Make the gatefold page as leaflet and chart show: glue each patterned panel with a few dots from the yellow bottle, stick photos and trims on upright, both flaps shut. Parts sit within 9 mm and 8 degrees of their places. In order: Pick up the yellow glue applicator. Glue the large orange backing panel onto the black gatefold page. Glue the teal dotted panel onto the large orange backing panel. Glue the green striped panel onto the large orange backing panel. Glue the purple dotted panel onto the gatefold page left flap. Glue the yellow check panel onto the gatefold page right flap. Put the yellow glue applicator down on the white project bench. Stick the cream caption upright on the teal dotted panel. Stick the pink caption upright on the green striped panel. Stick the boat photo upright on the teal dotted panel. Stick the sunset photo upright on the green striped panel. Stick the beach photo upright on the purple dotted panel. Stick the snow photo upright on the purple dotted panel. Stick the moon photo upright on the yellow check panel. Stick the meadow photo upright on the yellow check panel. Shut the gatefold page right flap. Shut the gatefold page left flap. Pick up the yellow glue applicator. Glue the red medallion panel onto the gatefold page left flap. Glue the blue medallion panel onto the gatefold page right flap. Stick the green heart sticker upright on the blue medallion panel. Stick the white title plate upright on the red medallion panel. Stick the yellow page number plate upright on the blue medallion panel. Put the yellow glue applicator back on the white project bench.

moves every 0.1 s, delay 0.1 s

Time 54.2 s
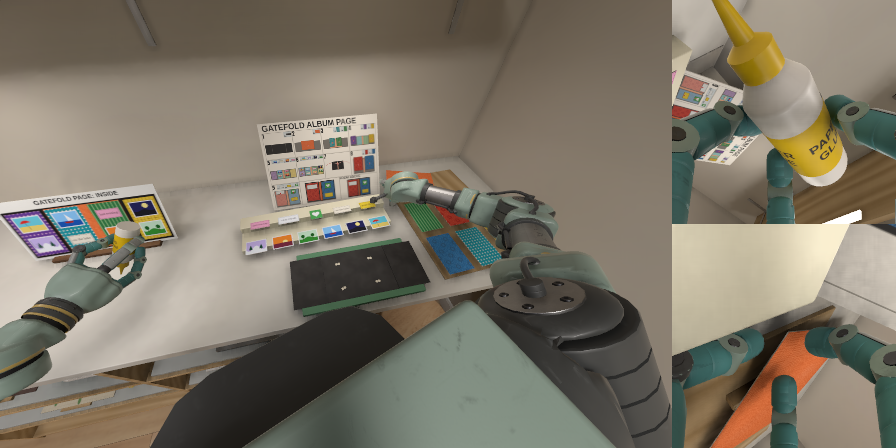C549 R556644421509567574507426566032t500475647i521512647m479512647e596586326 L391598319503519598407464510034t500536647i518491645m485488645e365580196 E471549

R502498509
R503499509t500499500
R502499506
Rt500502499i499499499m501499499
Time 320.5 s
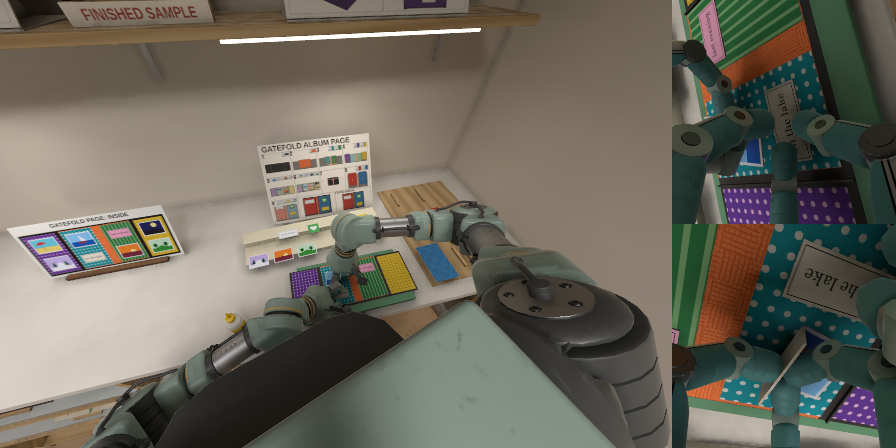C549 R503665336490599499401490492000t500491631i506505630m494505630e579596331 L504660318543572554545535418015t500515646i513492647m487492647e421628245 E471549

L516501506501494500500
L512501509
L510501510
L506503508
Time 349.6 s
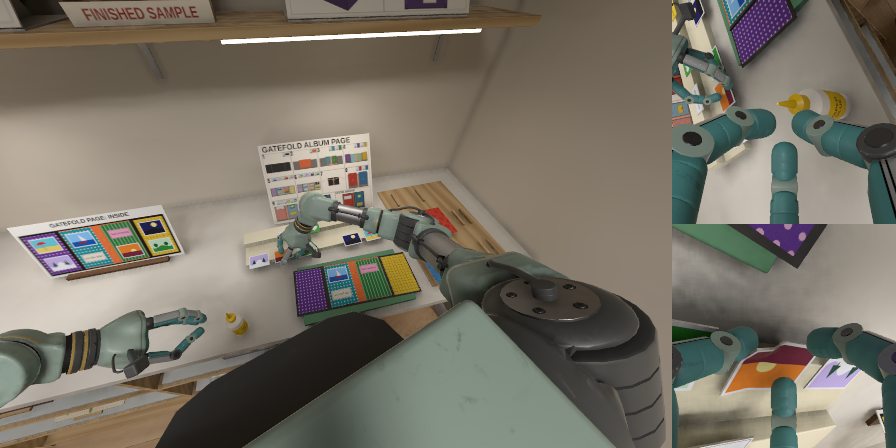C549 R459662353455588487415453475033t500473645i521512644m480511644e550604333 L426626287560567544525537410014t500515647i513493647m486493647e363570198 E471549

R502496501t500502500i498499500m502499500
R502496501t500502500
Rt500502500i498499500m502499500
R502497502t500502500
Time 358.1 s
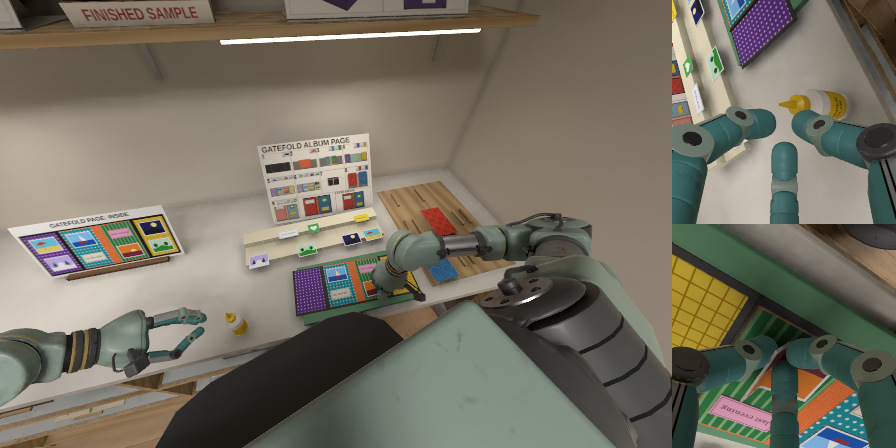C549 R536663324491599507404493474006t500487645i509506645m492505644e609588314 L426626287560567544524537410014t500515647i513493647m486493647e362570199 E471549

Rt500502500
hold
R501499499499500499500
R500499500496500495500t500502499i500499499
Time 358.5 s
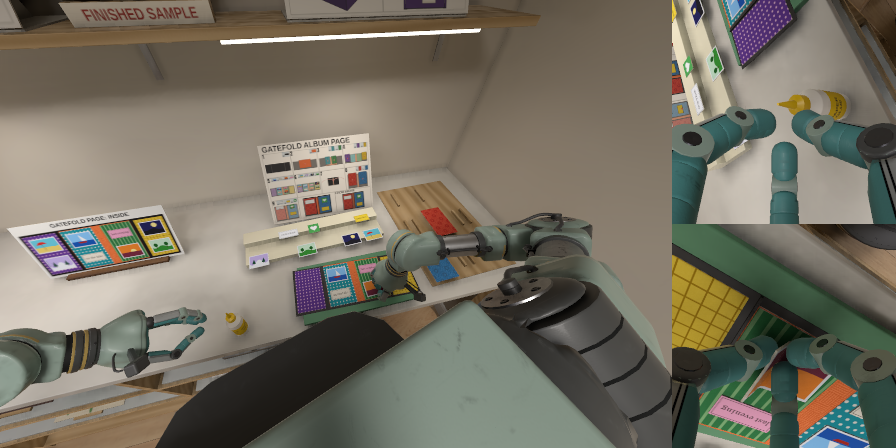C549 R536663324491599507404493474007t500487646i510505645m491505644e609588314 L426626287560567544524537410014t500515647i513493647m486493647e362570199 E471549

R499500500492500491500
R498500501489500488500i499499499m500498500
R498501501488500487500t500501499
R498502501492499491500m501499500
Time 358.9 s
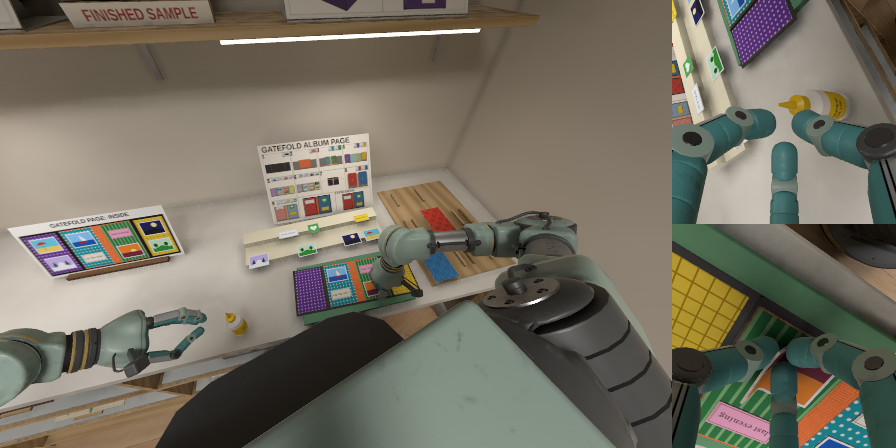C549 R536663324505600495403503475006t500487646i509505644m491505645e602591319 L425626287560567544524537410014t500515647i513493647m486493647e362570199 E471549

R499503500m501499499
Ri499500500
Rm501498499
R501501499500500500500
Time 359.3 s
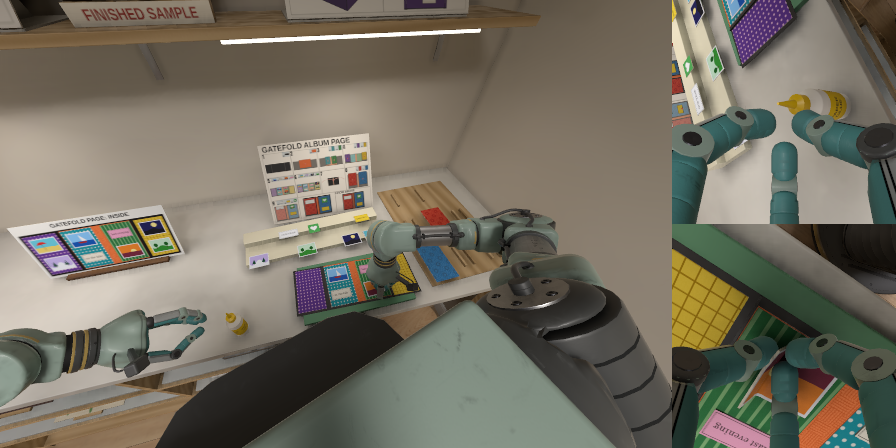C549 R536664325508599491404506474006t500487645i509505644m492505644e600592321 L426626287560567544524537410014t500515647i513493647m486493647e362570199 E471549

hold
Rt500502500
hold
hold
Ri499500500m500497500
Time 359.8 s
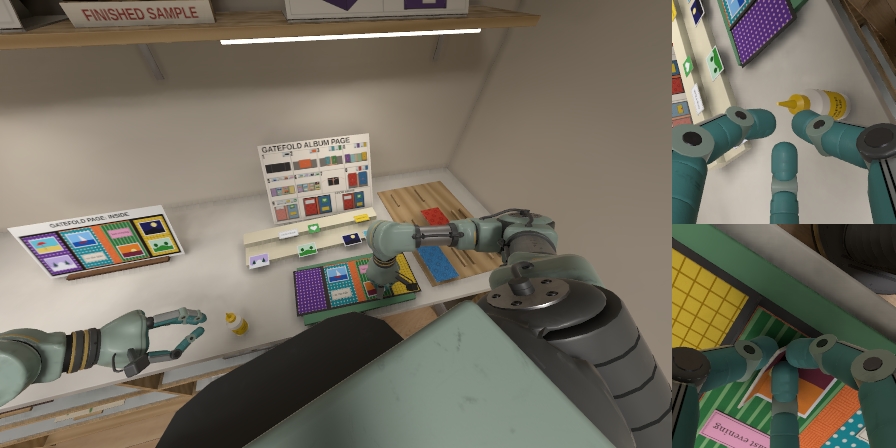C549 R536664325509599491404506474006t500487646i509505644m492505644e600592321 L426626287560567544524537410014t500515647i513493647m486493647e362570199 E471549

R501502499
hold
hold
hold
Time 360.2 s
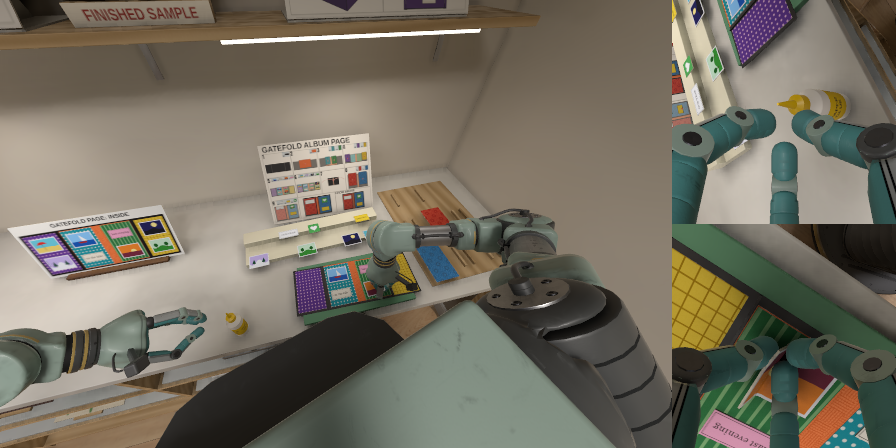C549 R536664325509599491404506474006t500487646i509506644m492505644e600592321 L426626287560567544524537410014t500515647i513493647m486493647e362570199 E471549

hold
hold
R502501498t500499499i502501500m497499501
R503501497t500497499i504502500m495500501
R504501496t500493500i508504501m490503502
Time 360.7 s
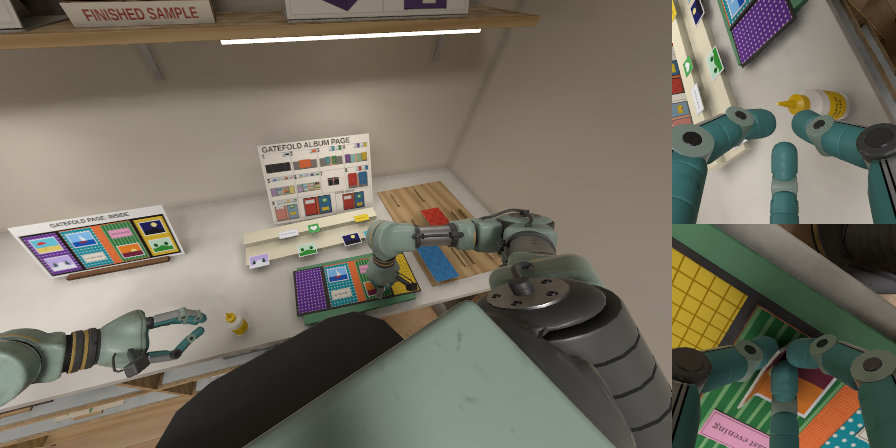C549 R536664325508599491404506474006t500486645i509506644m492504644e600592321 L426626287560567544524537410014t500515647i513493647m486493647e362570199 E471549

R505500495i509504502m488505503
Rt500490501i512507503m484508505
R504500496t500490501m483510505
R504500496t500489501m480513506
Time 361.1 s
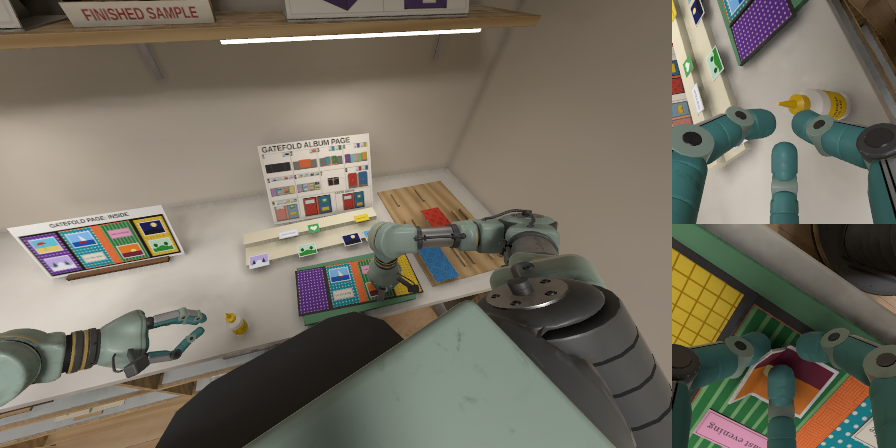C549 R537664323508599491404506474022t500479646i519511646m487504643e601592320 L426626287560567544524537410014t500515647i513493647m486493647e362570198 E471549

R504500496t500489501m478515506
R504500496t500490500i503501500m477517506
R503501497t500494500i504502500m475517505
R502502497t500501500m476517504
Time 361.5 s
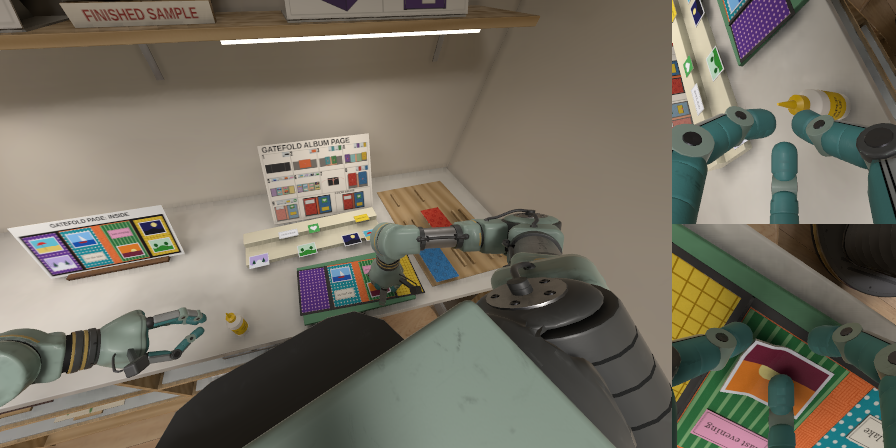C549 R538663323508599492404506474042t500466646i524514647m477511644e602591320 L425626287560567544524537410014t500515647i513493647m486493647e362571199 E471549

R502502497t500501500i505503500m475517503
R502503497t500501500m477516503
R502503497t500497500i505503500m476517502
R502503497
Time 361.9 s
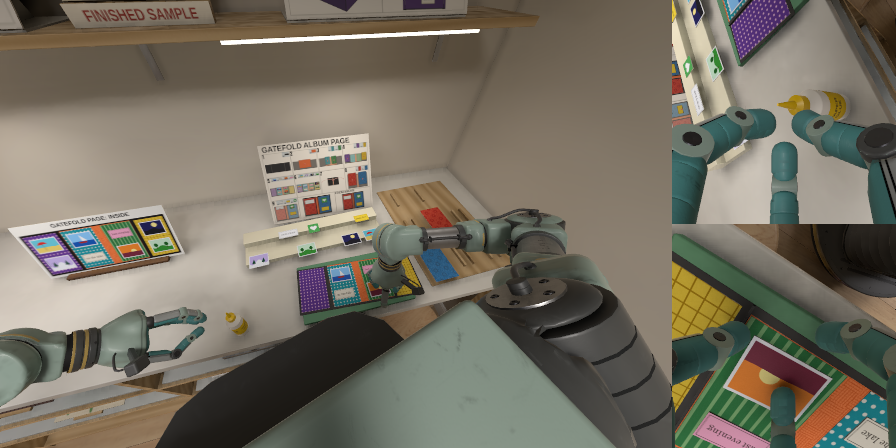C549 R539663322508599492404506474052t500467647i528516647m469517645e603590319 L425626288560567544524537410014t500515647i513493647m486493647e362571199 E471549

R502503498m480515502
R501504499m482514503
hold
Rm484512504
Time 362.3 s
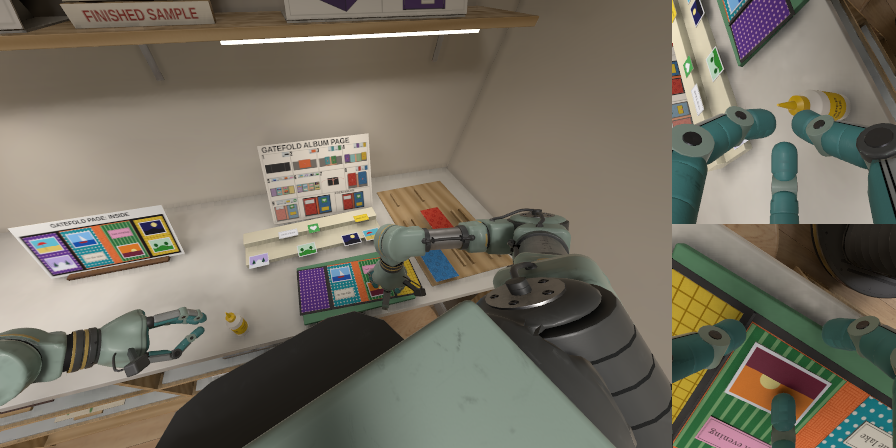C549 R540663321508599492404505474058t500464647i531518647m466519645e603590319 L425626288560567544524537410014t500515647i513493647m486493647e362571199 E471549

hold
Rm485512504
hold
R500505499m485512504
R500504499m486512504
R500498499
R499492500499500499500t500504500i496498500m496504502
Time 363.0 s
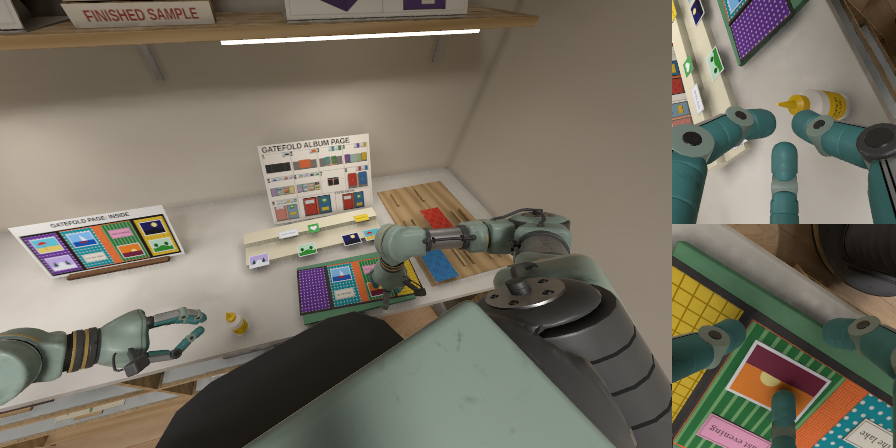C549 R540662321508599493404505474058t500464647i531518647m466519648e604589319 L425626288560567544524537410014t500515647i513493647m486493647e362571199 E471549

R495490505504500504500t500511500i490494500m511495500
R491491510508500508500t500503499i496498499m513491496
R488495513507500507500t500511496i486492494m524485491
R487499514504500504500t500503500i497499500m506495498
